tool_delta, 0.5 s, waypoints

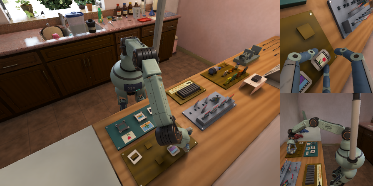R 239 666 371, 52 76 38, 81 -32 -49, 52, tips 0 -34 147, 29 16 147, -31 18 147. Base. Camera 694, 0 68 73, 100 -1 0

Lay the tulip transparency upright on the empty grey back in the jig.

R513464456492496510505t500496499i503502500m499500500 B500500500
